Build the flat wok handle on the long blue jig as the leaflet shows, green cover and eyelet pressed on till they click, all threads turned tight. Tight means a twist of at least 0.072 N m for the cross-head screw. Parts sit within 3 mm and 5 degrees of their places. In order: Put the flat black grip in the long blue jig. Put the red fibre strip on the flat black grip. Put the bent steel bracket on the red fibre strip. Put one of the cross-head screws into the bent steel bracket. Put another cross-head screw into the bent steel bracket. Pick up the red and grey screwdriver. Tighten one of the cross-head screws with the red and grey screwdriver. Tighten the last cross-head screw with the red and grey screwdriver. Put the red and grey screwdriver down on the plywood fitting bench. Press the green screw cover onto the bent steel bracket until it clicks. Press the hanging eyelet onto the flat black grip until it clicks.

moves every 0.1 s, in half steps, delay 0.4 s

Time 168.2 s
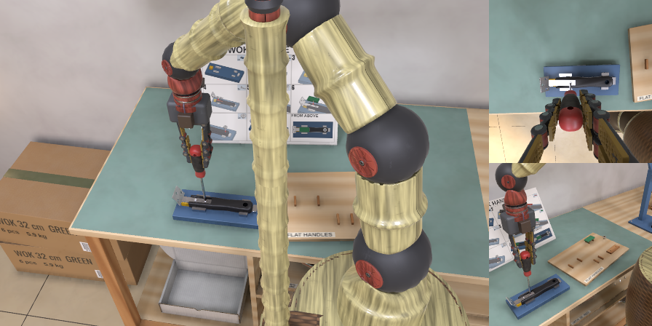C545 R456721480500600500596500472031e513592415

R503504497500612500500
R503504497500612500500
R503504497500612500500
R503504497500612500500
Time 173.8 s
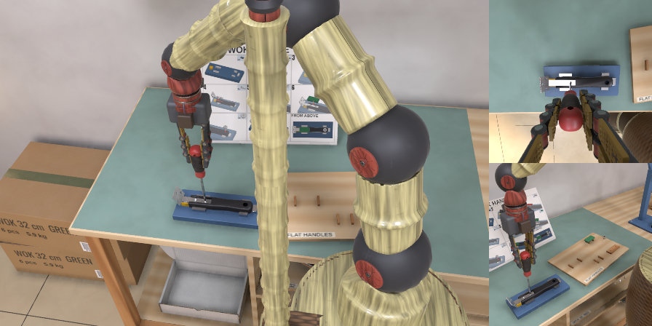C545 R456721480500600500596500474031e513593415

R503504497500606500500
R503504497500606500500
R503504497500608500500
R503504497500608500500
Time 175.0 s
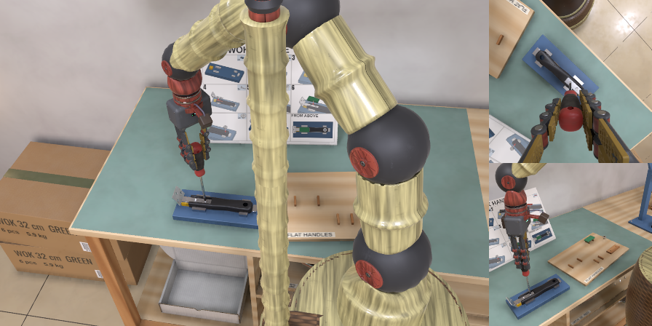C545 R456721480500600500412500453031e513593415

R503504497498610499500
R504504495500610500500
R502504494500602500500
R504504495499566502500
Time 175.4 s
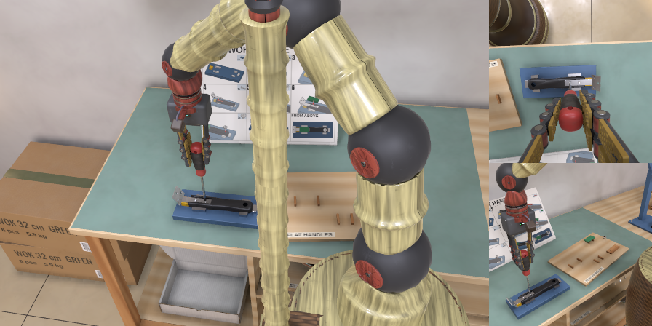C545 R456721480500600501404500529031e514593415

hold
hold
hold
R501504496500494500500
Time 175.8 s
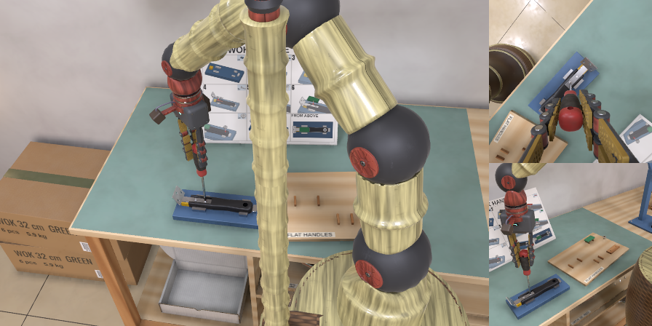C545 R456721480500600501451500587031e513593415

R501500496500484500500
R503476497497484500500
R506452502496488502500
R517446520489478501500
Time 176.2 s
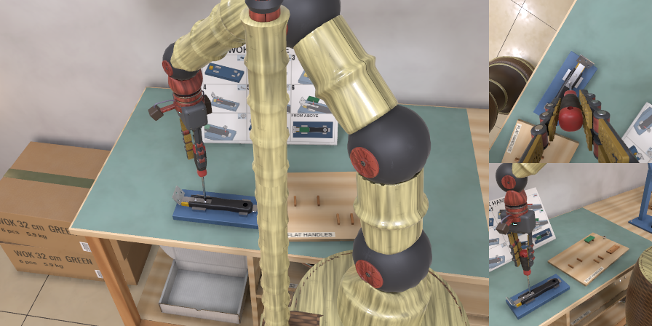C545 R456721480500600500459500591031e514593415

R527462539482460500500
R530482554476446501500
R529490561474436499500
R528494560474434499500
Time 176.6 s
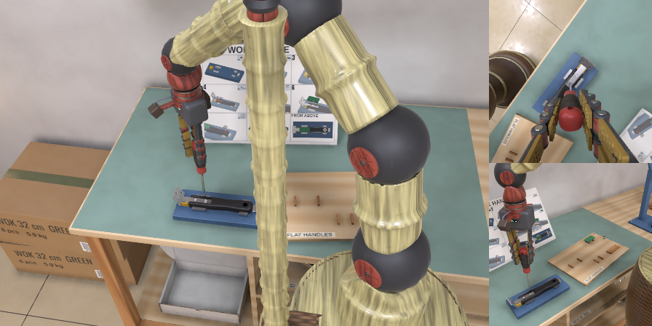C545 R457715481499600498448501586031e516591415

R523496556473434501500
R520504551472434500500
R517512548472434500500
R511522543473434501500
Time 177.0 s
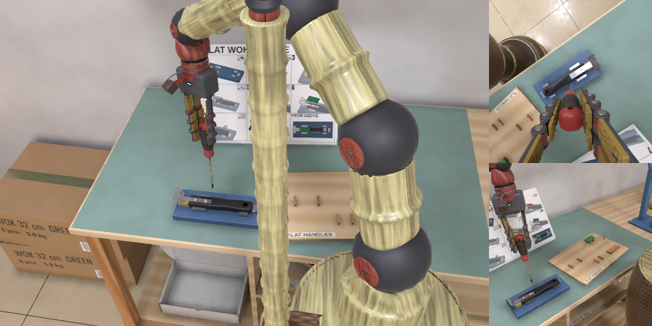C545 R463712493504598480418514555031e512599430

R509528539473434501500
R508534531473432501500
R506540526473432501500
R505546522474434499500
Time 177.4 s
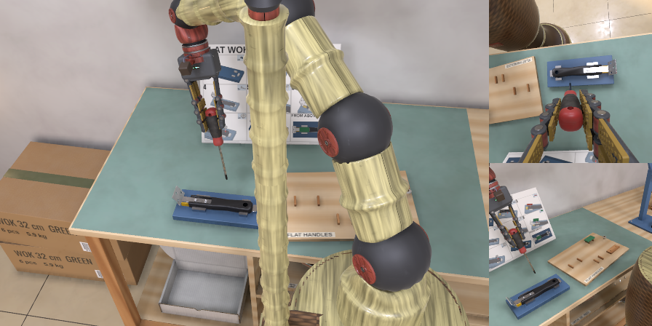C545 R466713504515593466403520513031e507610443

R506550515474434499500
R505550510473434501500
R507548504476438501500
R507546501484454500500
